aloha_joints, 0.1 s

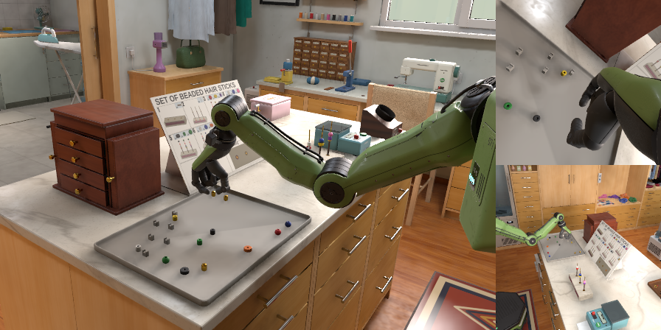R joints 47 13 75 -105 12, 624 -283 83, -31 4 -95, 88 -36 -30, 12, tips 17 28 107, 18 67 107, 6 44 74, -10 40 66. Torso joints 711. Base. Camera 334 673 551, 20 -91 -36, -97 -23 4
[0.824, 0.220, 1.307, -1.829, 0.213, 0.13, 0.017, 0.028, 0.107, 0.018, 0.067, 0.107, 0.006, 0.044, 0.074, -0.010, 0.040, 0.066, 0.711, 0.000, 0.000, 0.000]

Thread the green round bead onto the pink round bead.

[0.799, 0.127, 1.336, -1.754, 0.130, 0.13, 0.018, 0.027, 0.107, 0.018, 0.067, 0.107, 0.006, 0.044, 0.074, -0.010, 0.040, 0.066, 0.711, 0.000, 0.000, 0.000]
